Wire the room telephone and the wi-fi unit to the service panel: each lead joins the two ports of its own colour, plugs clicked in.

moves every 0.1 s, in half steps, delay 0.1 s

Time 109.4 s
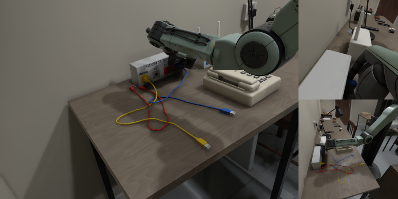C531 R522597473485591539589495545002t520541628i524569631m508554576r486552567e559545369

R500498500500490500500
R500498498
hold
hold
R500500500t503520489i504480487
hold
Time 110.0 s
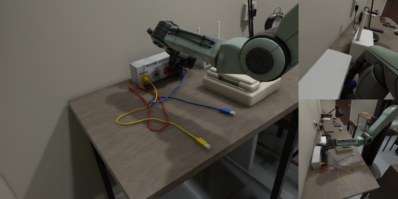C531 R522597473483591538587495550002t521541629i524569631m508554576r486552567e562548366

Rt503518490i504481488m500500499
R500498500500498500500t503520489i504480487
Rt503521488i504479486
Rt503518491i504482489
R500500500t502514493i503486492m500501499r500501498
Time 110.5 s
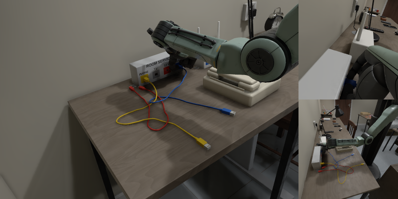C531 R522597473483591538586495551002t521541629i524569631m508554575r486552567e562548366

R498500501t502510495i502489494m500500499r500501499
hold
Rt502512494i502487493m500500501
Rt502514493i503485491m500500501r500499501
Rt503517492i504483490
Rt502513493i503486492
Rt501505498i501495498r500501500
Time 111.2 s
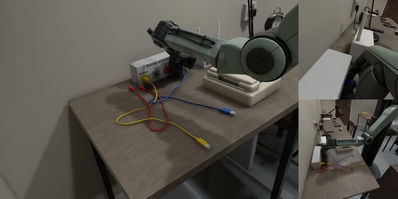C531 R522597473483591538586495550003t521540628i524570632m508554575r486552567e562548366

Rt500499500i500501500r500501499
hold
Rt500499500i500501500
Rt500499500
Rt500497500i499503500r500500501
Rt501492500i499508499m500499505r500498504
Rt501490502i498513498m500499507r500498506
Rt501490502i498513499m500500507r500499506
Rt501490501i499510500m500500507r501499507
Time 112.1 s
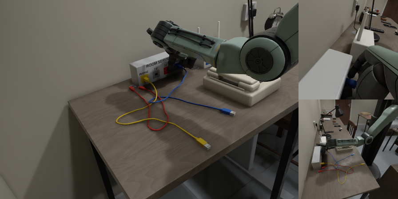C531 R522597473483591538586495551015t521532629i523579631m508553580r486551570e562548366

Rt500487505i499508503m500499506r501499506
Rt499483511i498508508m500499505r500498505
Rt499481516i498508513r500499503
Rt501485514i499506514m500500502
Ri499507510
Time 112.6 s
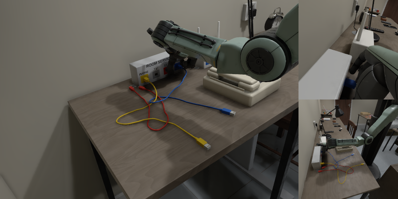C531 R522597473483591538586495551044t516511641i520596640m508552588r486548579e562548366

Rt504499503
Rt504502501
R498502501500502500500t505503499
Rt509503499
Rt510503499
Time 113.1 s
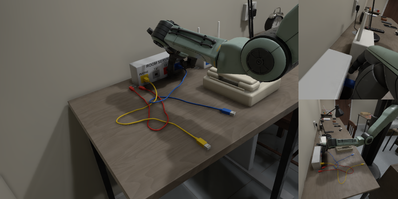C531 R522597473483591537586495551053t515505649i519603650m508553590r487549579e562548366

Rt510503500
R499498504t510504500
Rt510504500
R499496504t511504501
R502488500
R501476494t512504501
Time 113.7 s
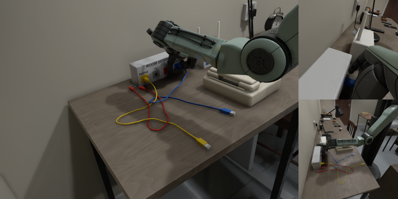C531 R522597472483591537586495551051t517507648i519603650m508552590r487549579e562548366

R497464481502500500500
R484456463504498501500
R459460442504494499500
R434470426505490497500t495499500
R419478420505486497500t492498500
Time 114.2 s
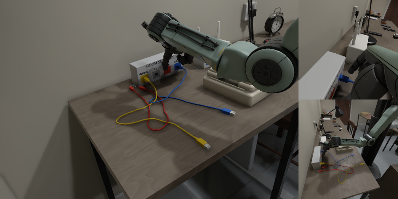C531 R516588463482590539584493555048t528511649i519603650m508553590r487549579e563551360

R414488423502484499500t492499500
R420498433502484499500
R432506442502486499500
R454512460500488498500
R475512477500492500500
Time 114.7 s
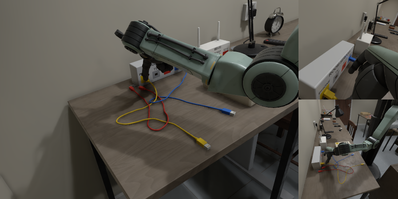C531 R495586444479589539575489565049t519509649i519603650m508553590r487549579e557553350

R490508489500496500500
hold
hold
hold
R506510508
R513522516500500502500
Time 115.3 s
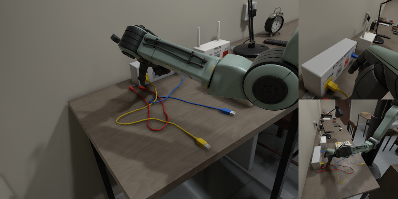C531 R493588442478589539573489567049t519509649i519603650m508553590r487549579e556553349

R517530521
R519532521500498502500
R518528519499498504500
R515522514497500503500
R512518509
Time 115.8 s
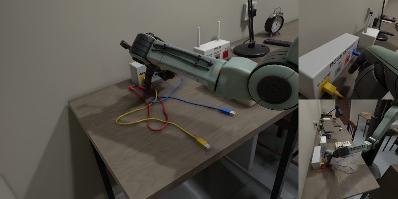C531 R498596448476589538573492568049t519510649i519603650m508553590r487549579e560555350

R507516504500500502500
R493510494502500499500
R481506485506500491500
R470502478509500488500
R466502473512500484500t499496500
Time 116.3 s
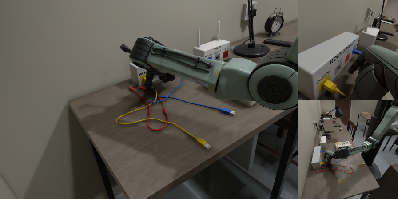C531 R497597447478589540573488567045t521514649i519603650m508553590r487549579e559555350

R462500470515500483500t498494500
R463498468517500482500t498493500
R463498466517500482500t497492500
R461498466515500481500t496491500
R461498466515500483500t496490500
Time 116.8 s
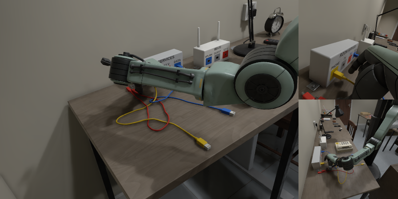C531 R488595439490585552570469564044t521514649i519603650m508553590r487549579e551551347

R463500466514500485500
R472500472512500486500t496490499
R482498481507500489500
R498492491498500500500t497490499
R513484499489498510500t497491499
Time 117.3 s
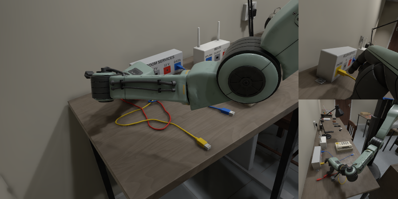C531 R481593433499580559566456561049t519509648i519603650m508553590r487549579e541545345

R513482499483492518500t499495500
R505484495482486524500t501503501
R498490491481478526500t502506501
R491500487481468526500t502506500
R489504487482464524500
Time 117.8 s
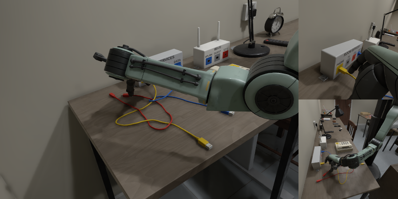C531 R481590431476587543563480575052t518507649i519603650m508553590r487549579e554554342

R491506487484466523500t501502500
R492504492487472519500
R493504494491480512500
R497502497495490505500
R500502498498496501500
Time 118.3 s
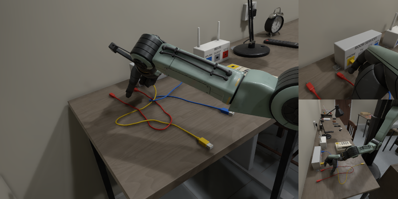C531 R478591428453585523544499590049t520510649i519603650m508553590r487549579e566560340

R500500500
hold
hold
R493500502500506500500
R486500505498512500500
R477500511494522499500
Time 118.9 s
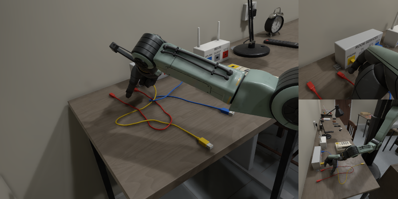C531 R478592428453585523544500590049t520510649i519603650m508553590r487549579e566560340

R467502516490532498500
R463502517490536500500
R465502516490534500500
R474508512494524499500
R485514509496512499500
